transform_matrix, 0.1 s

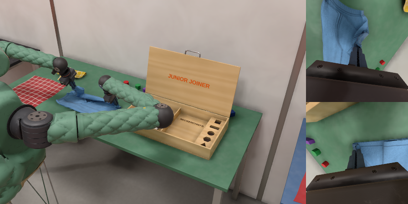R 736 -116 55, 38 2 -93, -92 -4 -38, 2. L 680 180 115, 37 1 -93, 93 4 37, 3. Base. Camera -528 -1178 1172, 70 44 -56, 53 -85 0
right matrix: 0.044 -0.925 0.377 0.736 -0.999 -0.040 0.018 -0.116 -0.001 -0.378 -0.926 0.055; gripper: 0.002
left matrix: -0.040 0.927 0.374 0.680 0.999 0.039 0.010 0.180 -0.006 0.374 -0.928 0.115; gripper: 0.003
base: 0.000 0.000 0.000

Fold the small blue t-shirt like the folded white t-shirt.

right matrix: 0.044 -0.910 0.413 0.733 -0.999 -0.040 0.019 -0.117 0.000 -0.413 -0.911 0.051; gripper: 0.003
left matrix: -0.040 0.912 0.409 0.666 0.999 0.039 0.010 0.179 -0.007 0.409 -0.913 0.098; gripper: 0.004
